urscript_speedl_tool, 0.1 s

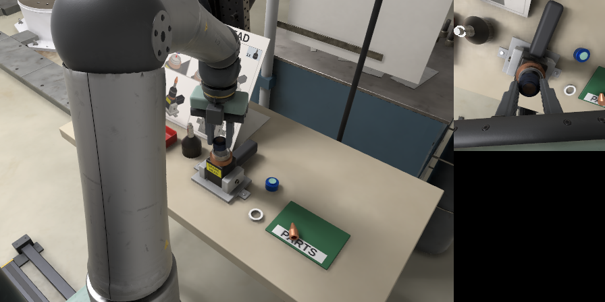R -14 540 619, 0 100 0, 97 0 -24, 30. Camera 674, 0 68 73, 100 0 0

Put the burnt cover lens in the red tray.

speedl(in_tool([0.055, -0.145, -0.020, 0.00, 0.00, 0.00]), a=5)
rq_move(255)
